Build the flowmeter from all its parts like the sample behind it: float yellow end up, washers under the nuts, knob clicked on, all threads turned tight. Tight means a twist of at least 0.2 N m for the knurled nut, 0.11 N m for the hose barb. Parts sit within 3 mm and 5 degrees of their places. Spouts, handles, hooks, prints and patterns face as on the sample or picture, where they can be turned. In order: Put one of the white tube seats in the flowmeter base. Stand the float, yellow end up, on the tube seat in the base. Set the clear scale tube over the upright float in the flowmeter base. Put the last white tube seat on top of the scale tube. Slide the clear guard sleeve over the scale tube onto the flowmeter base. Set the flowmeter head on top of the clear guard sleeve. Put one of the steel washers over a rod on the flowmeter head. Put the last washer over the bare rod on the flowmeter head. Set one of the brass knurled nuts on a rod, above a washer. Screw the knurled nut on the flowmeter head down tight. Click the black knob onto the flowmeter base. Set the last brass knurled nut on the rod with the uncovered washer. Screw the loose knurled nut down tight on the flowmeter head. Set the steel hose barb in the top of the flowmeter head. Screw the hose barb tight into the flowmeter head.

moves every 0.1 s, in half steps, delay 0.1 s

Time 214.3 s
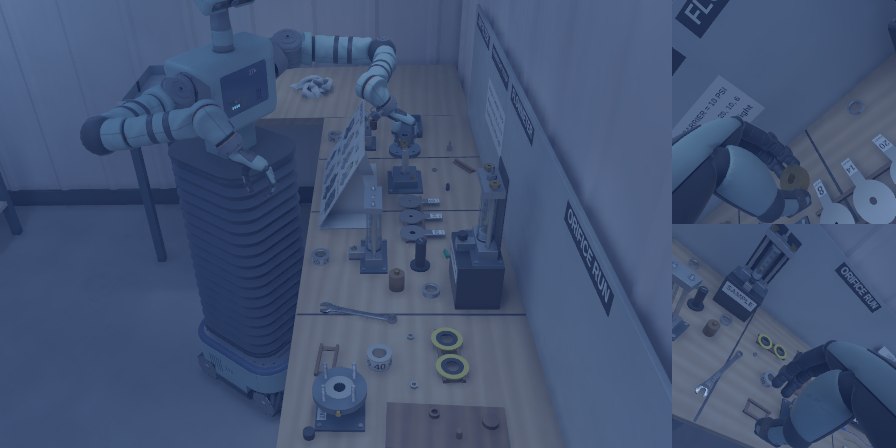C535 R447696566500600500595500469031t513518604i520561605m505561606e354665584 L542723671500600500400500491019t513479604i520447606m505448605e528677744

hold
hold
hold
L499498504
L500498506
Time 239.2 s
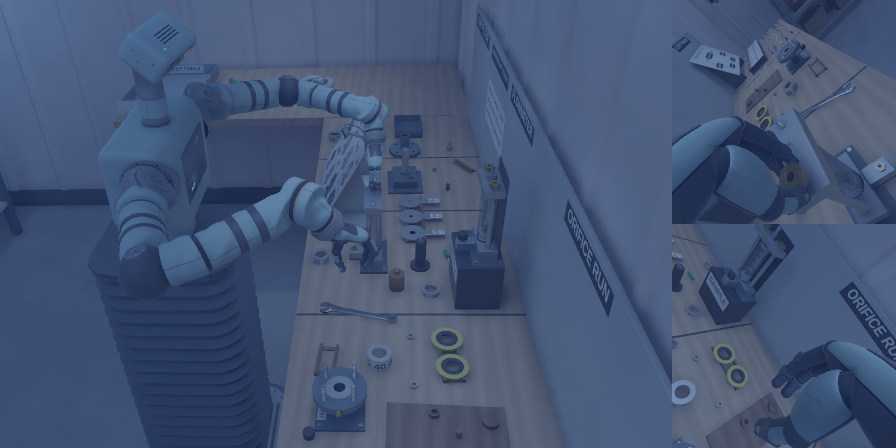C535 R501696491500600500595500530031t513518604i520561605m505561606e414666452 L517734632500600500497500600018t514476604i520445606m505446605e456687692

L496498503500604500500
L496498503500604500500
L497498505502580500500
L497498505502536500500
L497498505502508500500
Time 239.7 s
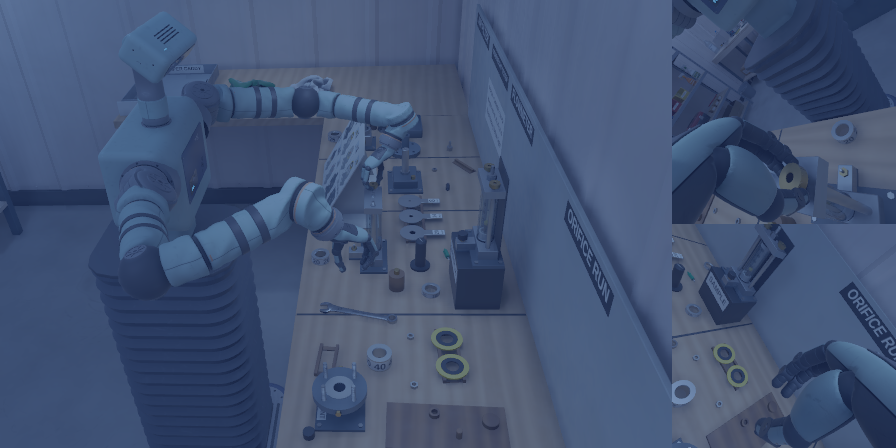C535 R501696491500600500595500530031t513518604i520561605m505561606e414665452 L517734632499600499578501562018t512477604i520445605m505446605e469686670

hold
hold
Lt500493498i500505498m500505498
L497498505500494500500t501500500i500500501m500501500
L497498505500490500500t500501500i500499500m500499500
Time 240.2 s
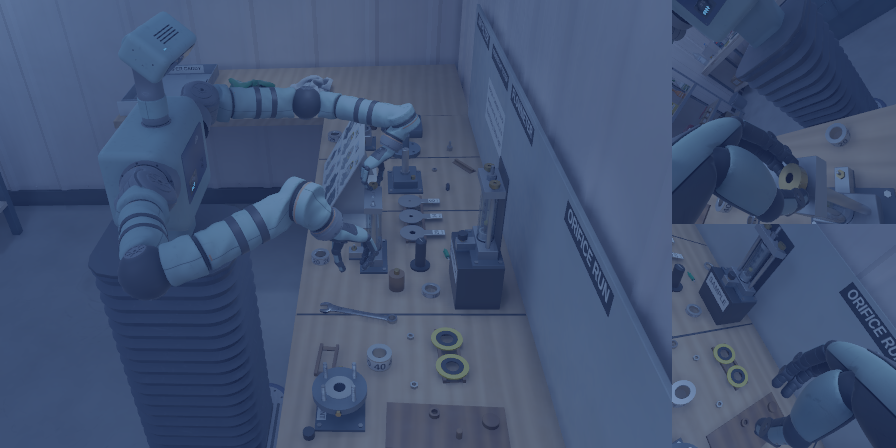C535 R501696492500600500595500530031t513518604i520561605m505561606e414665452 L517734632499600500580501559018t512477604i520446605m505446605e470686668

L497498505500482500500t500501500i499498500m500498500
L497498505502448500500t500502500i500498500m500498500
L497498505502416500500t500503500i500497500m500498500e461506574
L498498502500402498500t500504500i500496500m500497500
L498498502500398498500t500502500i500498499m500497499
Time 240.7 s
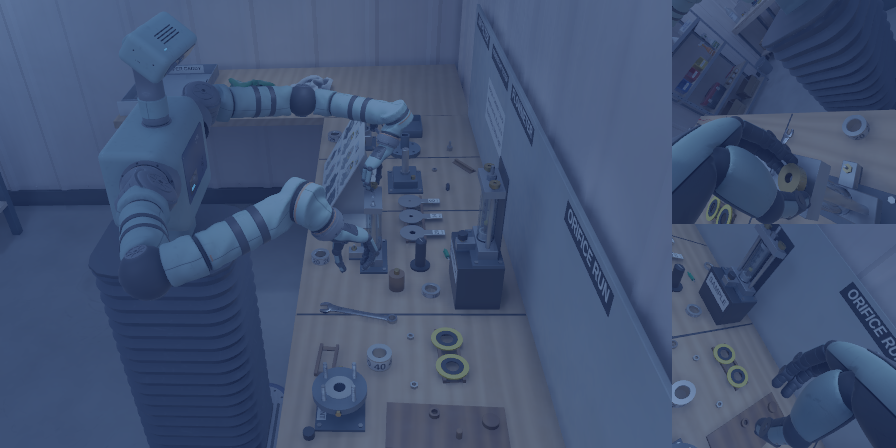C535 R502696492500600500595500530031t513518604i520561605m505561606e414665452 L517734632499600501552500585025t512480604i520442606m505443606e465687678

L496496503498396498500i500498500
L498496500498396498500t501500500
L498496500498398498500
L498498500498398498500
L498496498498400498500
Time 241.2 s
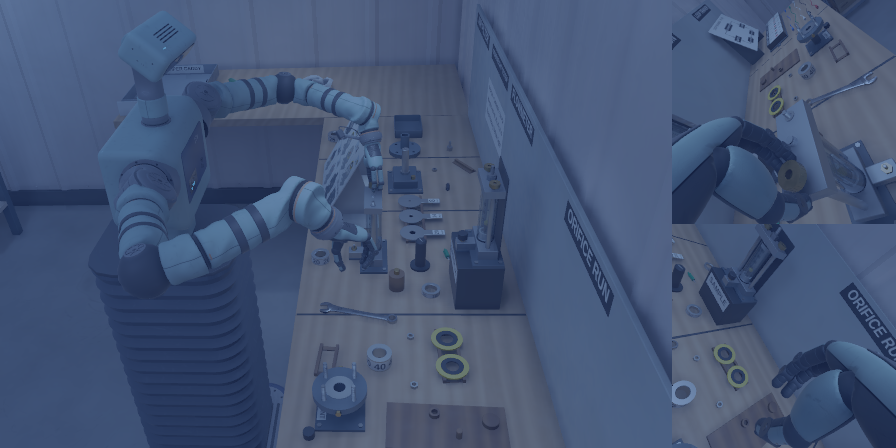C535 R501696492500600500595500530031t513518604i520561605m505561606e414665452 L517735633500600501459499591030t512482604i520439606m505440605e451685697

L498496498498400500500
L498496500500400500500
L498496500500400498500
L498496500500398498500
L500496500500398500500
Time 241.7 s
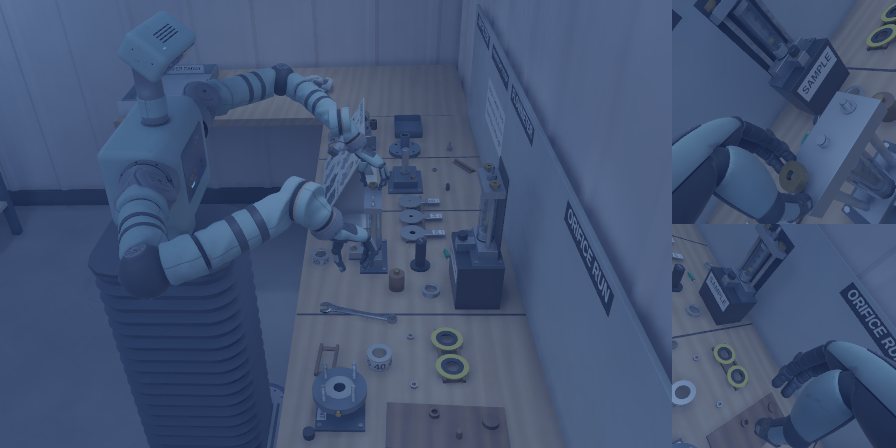C535 R501696492500600500595500530031t513518604i520561605m505561606e415665452 L516735633499600500402499519030t513482604i520439606m505440605e451680698

L500496500502398500500
L498498500502406500500e553490433
L498496500502442500500
L496496501502480500500
hold
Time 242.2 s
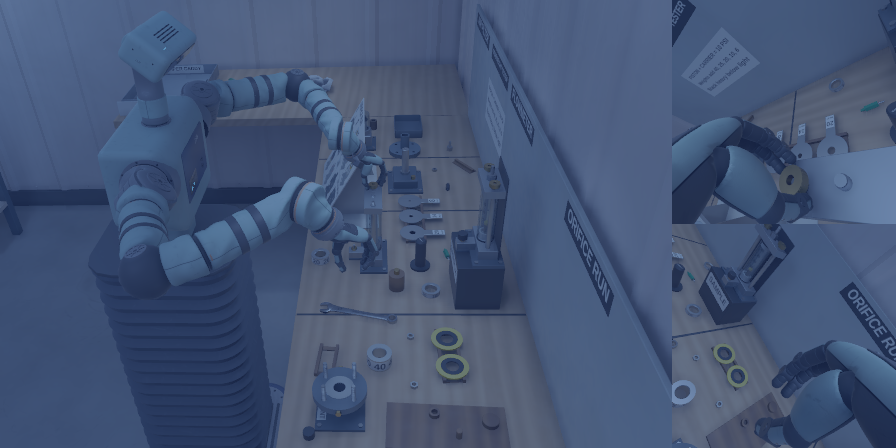C535 R502696491500600500595500530031t513518604i520561605m505561606e415665452 L517734632500600499419500441030t513482604i520439606m505440605e462679685

L497498505
Lt500498500i500504499m500502500
Lt500496500i500507499m500504500
Lm500504500
Lt500501500i500504500m500504500
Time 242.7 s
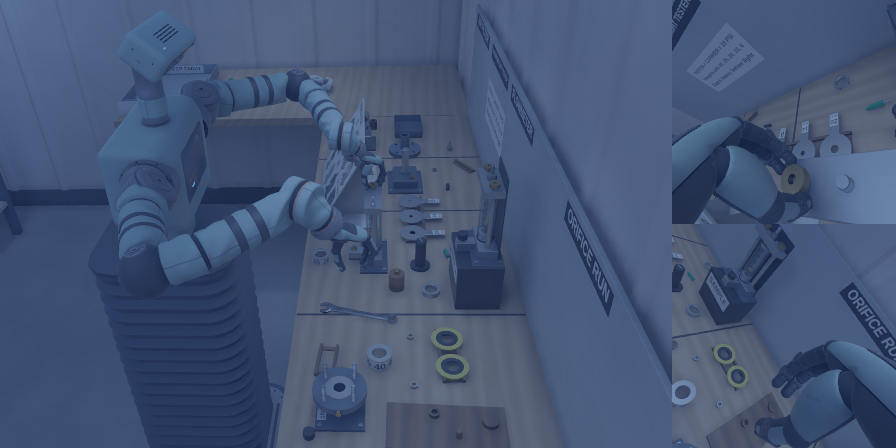C535 R501696492500600500595500530031t513518604i520561605m505561606e414665452 L517734633500600500420500440026t513481604i520443605m505441605e463679684

Li500503500m500504500
Li500499500m500504500
Lm500504500
Lm500504500
Lm500505500
Lt500495500i500501500m500501499
Lt501492499i499503500m500502499
Lm500502498
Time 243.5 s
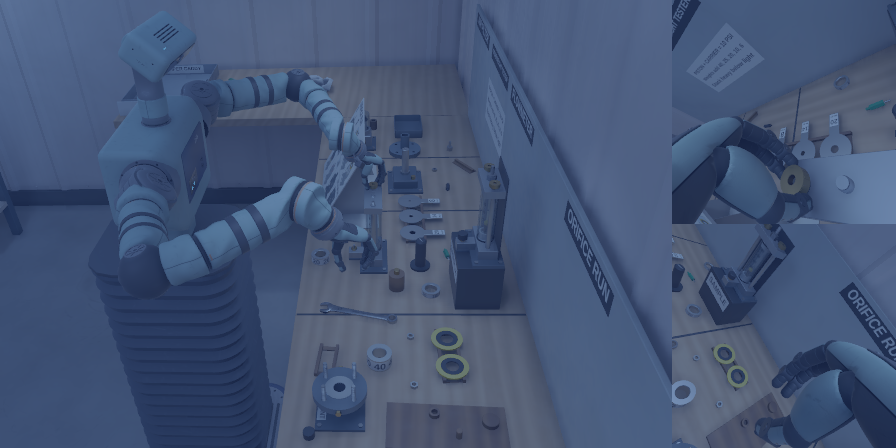C535 R501696492500600500595500530031t513518604i520561605m505561606e414665452 L517734633500600500420500440022t513482604i520445605m505449606e463679684

L498498500500506500500t501492498i500504499m500504498
L498498500500542500500i500504499m500505498
L498498502500582500500t500491498i500505499m500506498
L496498503500600500500t500489498i499505499m500507498
L496498501500604500500
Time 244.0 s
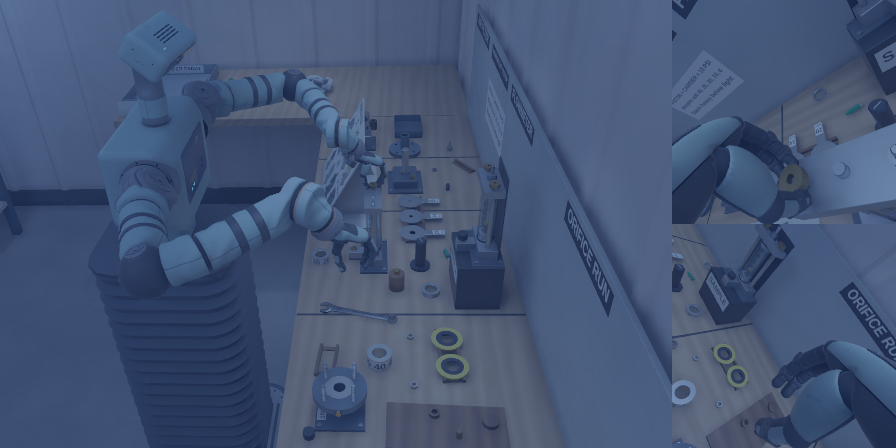C535 R501696492500600500595500530031t513518604i520561605m505561606e415665452 L517735632499600500405500468019t513479604i520446605m505448605e458681690

L496498501498604500500t500487497i499507498m500508497
L496498501498604500500t500486496i499508497m500509496
L496498501498604500500i499509497
L496498503498602500500
L496498503498602500500t499487496m499510496
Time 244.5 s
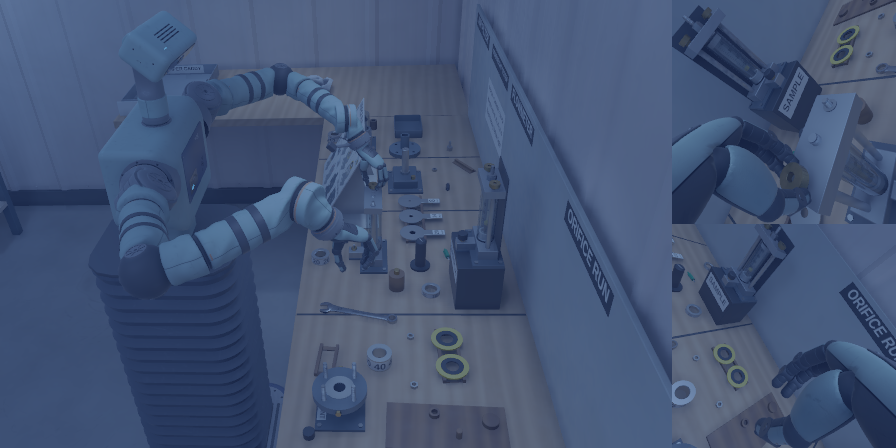C535 R502696492500600500595500530031t513518604i520561605m505561606e414665452 L517735632499600501421499562018t514477604i521446605m506448605e449680700

L494496503498604500500
L494496503498604502500
L494498503498604502500
L494496503498604500500
L495496505500604500500
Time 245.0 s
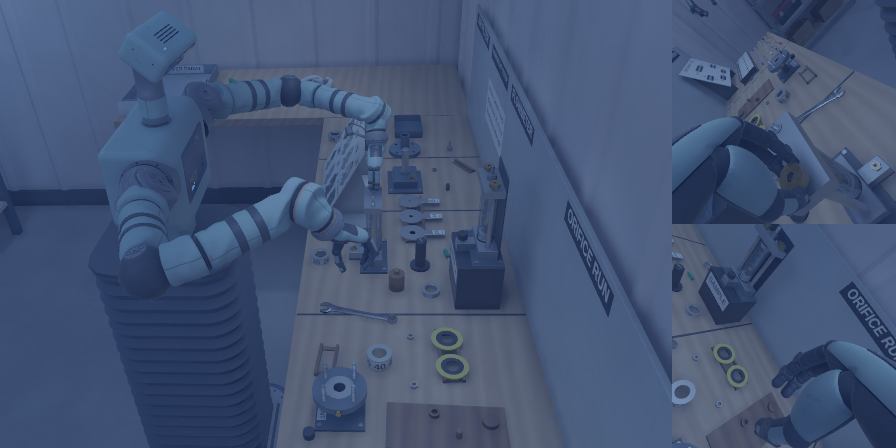C535 R501696491500600500595500530031t513518604i520561605m505561606e414665452 L517735632500600500507500600018t513477604i521446605m505447606e457687690

L495496505502604500500
L497496505502596500500
L497496505502560500500t501490498i498507498m500510496
Lt501491498m500509496
Lt501489498
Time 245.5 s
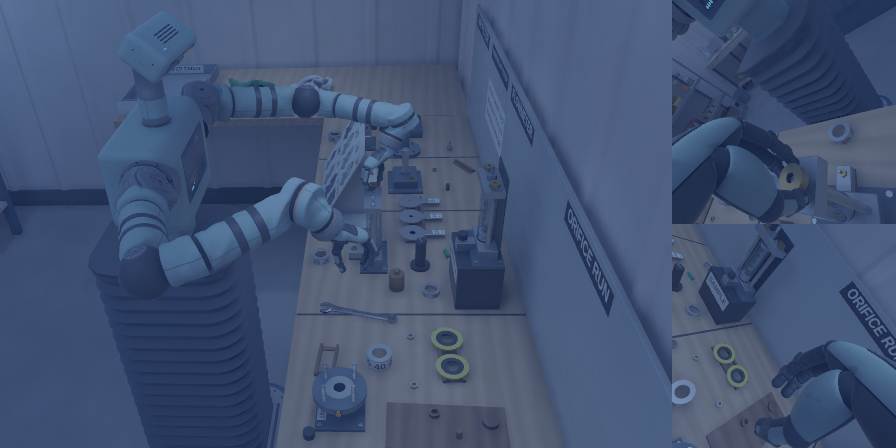C535 R501696491500600500595500530031t513518604i520561605m505561606e414665452 L516735632500600499580500561018t512477604i521446605m505447606e469686669

Lt501487497i499508498m500510496
Lt501490497i499506498m500508497
Lt500497499i500502499m500503499
L497498507500494500500t500501500i500499500m500499500
L497496507500490500500t500502500i500499500m500499500
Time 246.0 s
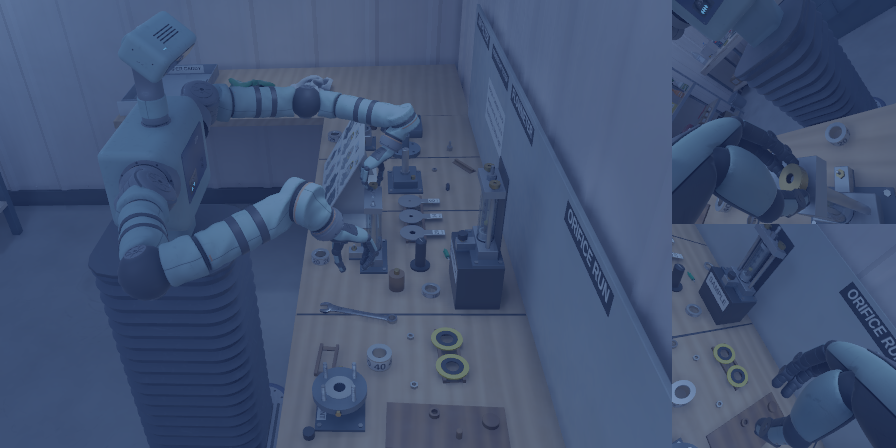C535 R501696491500600500595500530031t513518604i520561605m505561606e414665452 L516734632500600500580500560019t512478604i520445605m504447606e470685669

L497496505500480500500t500502500i500498500m500499500
L496498503500448500500t500503500i500498500m500499499
L498498502500416502500t500503500i500496500m500497499e464508570
L499498504500400500500t500502500
L496498503500396500500i500498500
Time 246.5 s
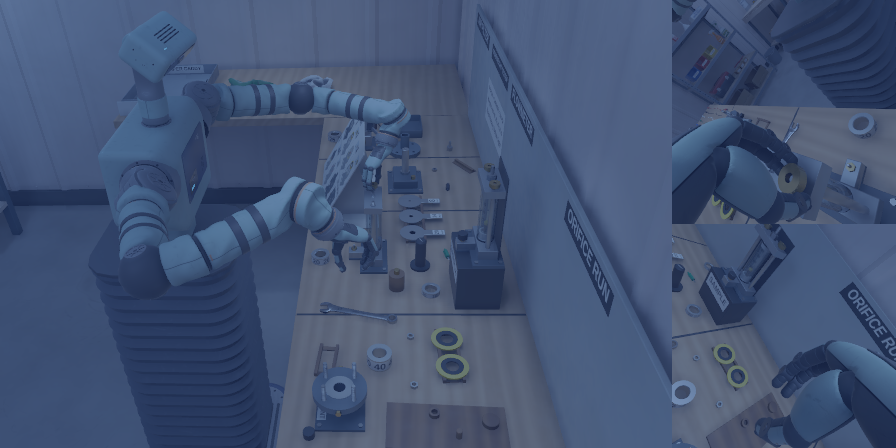C535 R501696492500600500595500530031t513518604i520561605m505561606e414665452 L517735632499600501545500590027t512481604i520442605m504442606e465687679

L496496503500396500500
L498496500498396498500
L498496498498396498500e458466550
L498496500498398498500
L498496500498398498500
